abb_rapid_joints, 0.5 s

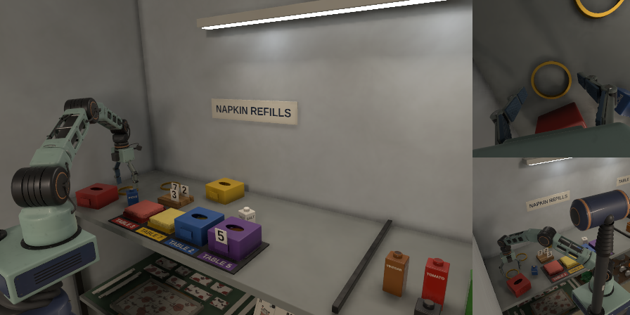R joints -40 59 -4 55 3 66 36, 552 403 35, 0 0 -100, 0 -100 0, 119. Torso joints 336. Base. Camera -323 -917 562, 77 58 -27, 60 -80 -3
MoveAbsJ [-39.7,58.9,-4.0,55.3,3.5,65.8,36.2], vmax, fine, tool0;
g_MoveTo 118.9;
Set_torso [336.0];
Set_base [0.0,0.0,0.0];

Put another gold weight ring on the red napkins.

MoveAbsJ [-39.6,60.2,-3.9,55.8,3.5,64.0,36.2], vmax, fine, tool0;
Set_base [0.0,-0.3,0.0];
